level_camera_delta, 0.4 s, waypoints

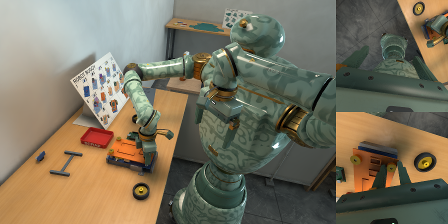R -31 650 584, 0 100 0, 27 0 -96, 27. L 160 378 457, 0 100 0, -54 0 84, 110. Base. Camera 728, 5 57 82, 100 -9 0

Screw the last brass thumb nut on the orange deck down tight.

R500499500500392500500 L500500500 B500500500
